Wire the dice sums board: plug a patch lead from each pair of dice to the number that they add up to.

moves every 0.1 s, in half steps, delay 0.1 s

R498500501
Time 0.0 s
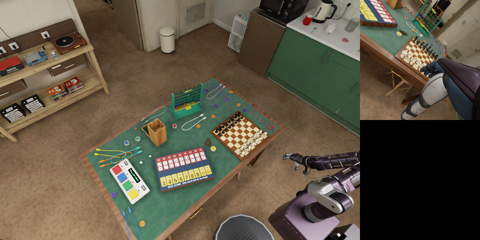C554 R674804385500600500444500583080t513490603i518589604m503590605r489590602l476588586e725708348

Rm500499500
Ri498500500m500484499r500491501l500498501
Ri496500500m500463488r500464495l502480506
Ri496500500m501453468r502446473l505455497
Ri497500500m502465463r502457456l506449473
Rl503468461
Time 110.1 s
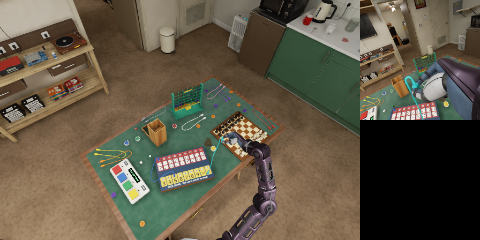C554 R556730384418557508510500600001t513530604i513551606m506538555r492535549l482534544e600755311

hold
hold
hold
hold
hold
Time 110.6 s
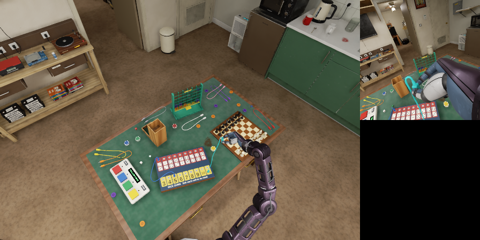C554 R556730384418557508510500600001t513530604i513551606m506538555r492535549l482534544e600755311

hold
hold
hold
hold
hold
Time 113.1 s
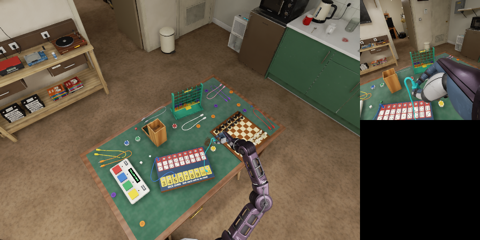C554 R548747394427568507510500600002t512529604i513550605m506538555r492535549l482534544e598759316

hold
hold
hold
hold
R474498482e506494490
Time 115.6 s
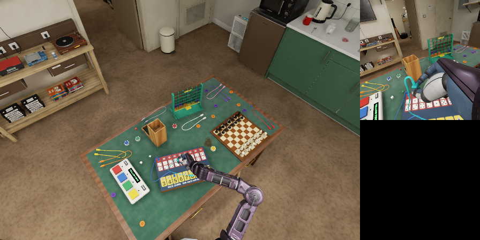C554 R496781377424565510512499599002t513529604i513550605m506538555r492535549l482534544e589757322

R469604525506506513500e481550536
R472608536506506513500e480568541
R476608544504508515500t500507498i501493498e476582542
R474608548504508515500t500509497i501492497r499500499l500500499
R468604550506508515500t501510497i502490497m500500499
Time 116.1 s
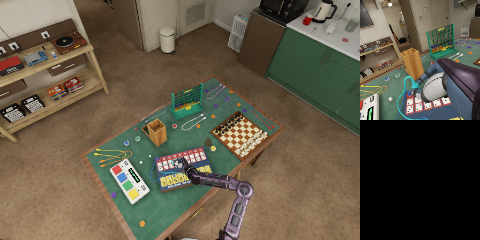C554 R489806385419556516518498598001t513529604i513550605m506538555r492535549l482534544e584771332

R461598554505508511500t502511496i502489496r500501499e457606534
R454592560505508511500t502513496i502488496r500501499l500501499
R449584563505506509500t502513495i502487495m500500499
R445580565504504507500e427604515
R451570563503504505500e427602507
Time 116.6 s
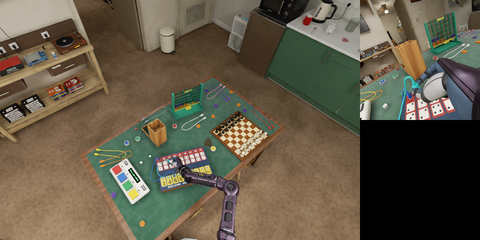C554 R478829399415548521522496597001t513530604i514550605m506538553r491536547l481535543e572794339

R464564559e437584498
R477552554e442552499
R484544548e446534498
R487536543e449524497
R489532538e451520496
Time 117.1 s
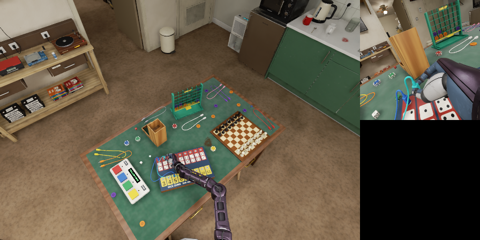C554 R471844413414546523523496597001t513530604i514550605m506538553r491536547l481535543e555812340

R492520525e466512497
Re485504498
R498498501t501508498i501491497
Rt501504499i500495498
R500498500500502500500m500500501r500500501l501499501
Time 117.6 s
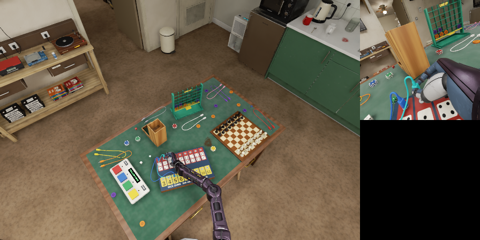C554 R470847416414546523524496597001t513530604i514550605m506538553r491536547l481535543e550813340

R499502498t501506498
R497508497498502499500m500500502r500499501
R497512495497500497500
R497512497
R497510497
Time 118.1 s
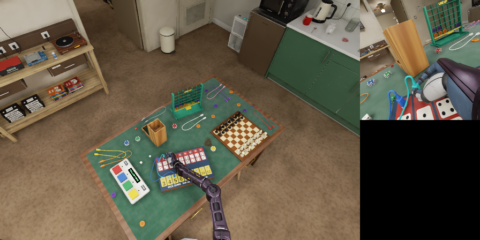C554 R470848416415547523525497597001t513530604i513550605m506538555r492535548l482534544e549813339

R497510497
R499508496
hold
Rt499506499i501492498
R498502499t499508498i501491497m500500499
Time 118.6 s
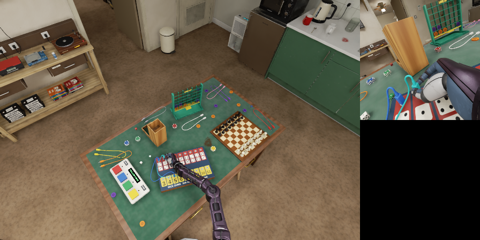C554 R470850416415547523524497597001t514530604i513550605m506538555r492535548l482534544e549815339

Rt499509497i502490496r500501499
Rt499511496i502489496m500500498l500501499
Rt499512496i502488496
Rt500516494i503485494
R498502499498500494500t501523489i504477489
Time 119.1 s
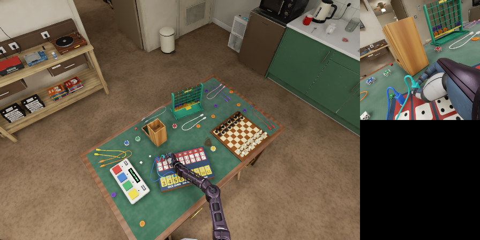C554 R470850416415547523524497597001t514530604i514549605m506538553r492536548l482535543e549815339

R498504499495500489500t502524489
R498504499494502485500t501524489i503476488r500500499
R498504499494502485500
R498506499494500485500e483466507
R498504501494500485500
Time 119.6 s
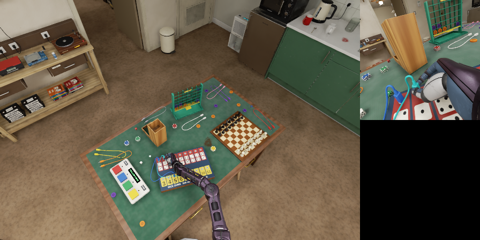C554 R469851416420556521525498597000t513531604i513549605m506538553r492536547l482535543e546809340

R498504499494500485500t501521491i504478490
R498504499494500485500t502523489i505476488
R498506499494500485500
R497510497496500486500
R498514494
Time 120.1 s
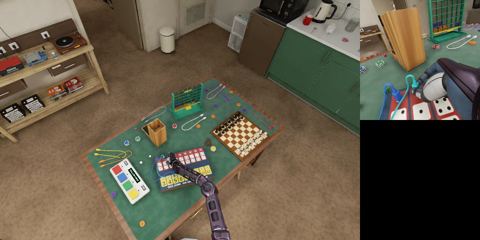C554 R469851416427565519525500597000t514531604i513549605m506538553r492536547l482535543e542802341

R498520494
R498524494
R496528493
Rt499523490
hold
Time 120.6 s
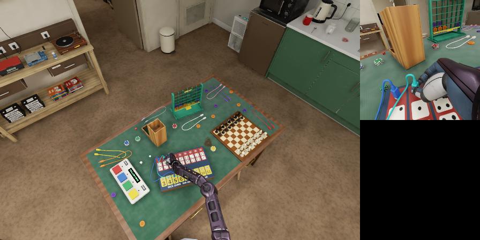C554 R469853416427566519525499597000t516531604i513549605m506538553r492536547l482535543e542803341

hold
hold
Rt498523489
R497512497t496520491i504478490
R498504501t496517492i504481491
R499500502t498509497i502490497
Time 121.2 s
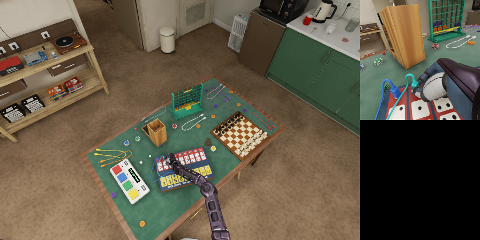C554 R469853416428566519525499597000t515531604i513549605m506538553r492536547l482535543e542803341

Rt501500500i501500500
Rt501499500i500503500
R498502499t501498500i499505500
Rt499495500i499506500m500500502r500500501l500500501
Rt498494500m500498503r500497503l501497503
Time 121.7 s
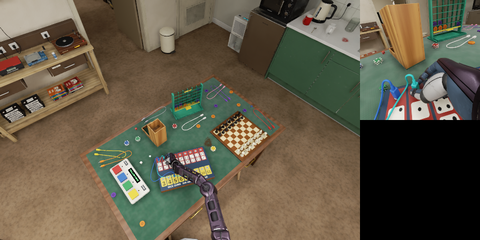C554 R469853416428567519525500597005t516527604i513553605m506538553r492536547l482535543e541803341

Rt497495500m500499506r500498505l500499503
Rt498498500m500499506r500499503l500499505
R509486495m500500503r500500502l500499504
R525468491m500500502r500500502e537466507
R538442488m500500502l501500502e555450510
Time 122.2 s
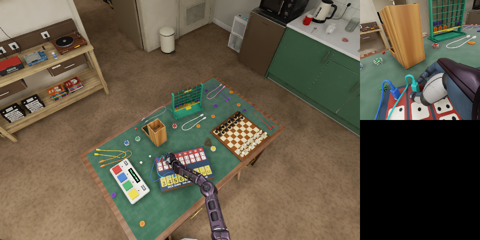C554 R470852416428567519525500597011t513522604i513556605m506536559r492534552l482533548e542803341

R540422487r500500502e560436507
R532414489r500500502l500500501
R521420492m499501501
R511440493r500500502
R503468495r500500501
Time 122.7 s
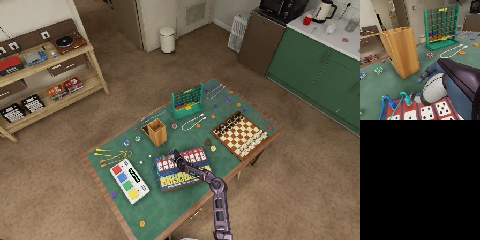C554 R478835414428567519525499597011t513522604i513556605m505536562r492534555l482533550e554790342

R501490498
R499498498
hold
R503498495499500498500
R521498492500496492500
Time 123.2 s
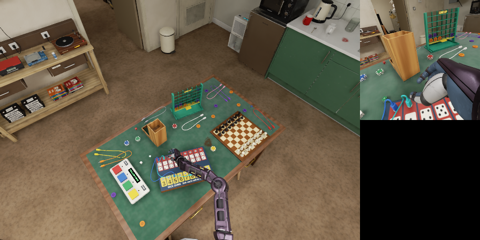C554 R478832414428567519525500597012t513522604i513557605m505537562r492534555l482533550e555787342

R544496486499490482500
R571492481499484473500e551454488
R591488476498480469500e566450482
R604484470499480467500e581458476
R607482467499480467500e590476472
